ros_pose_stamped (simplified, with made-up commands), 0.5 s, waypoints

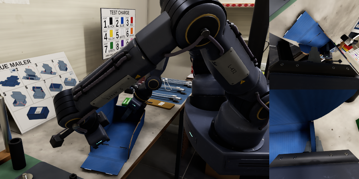R 432 -137 23, 54 -14 -83, -25 -97 0, 9. L 482 169 110, -19 -68 -71, 51 -68 52, 0. Base. Camera 381 771 469, 1 -95 -33, -100 -1 1
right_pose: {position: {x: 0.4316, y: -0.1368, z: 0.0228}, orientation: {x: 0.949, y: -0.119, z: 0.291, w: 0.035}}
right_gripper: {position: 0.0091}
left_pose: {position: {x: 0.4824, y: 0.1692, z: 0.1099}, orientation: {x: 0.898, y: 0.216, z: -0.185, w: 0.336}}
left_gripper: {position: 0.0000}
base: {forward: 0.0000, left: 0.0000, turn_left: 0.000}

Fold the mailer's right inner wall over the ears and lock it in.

right_pose: {position: {x: 0.4313, y: -0.1387, z: 0.0192}, orientation: {x: 0.946, y: -0.117, z: 0.299, w: 0.039}}
right_gripper: {position: 0.0000}
left_pose: {position: {x: 0.3635, y: 0.1483, z: 0.0931}, orientation: {x: 0.968, y: -0.077, z: -0.042, w: 0.234}}
left_gripper: {position: 0.0002}
base: {forward: 0.0001, left: 0.0000, turn_left: 0.000}
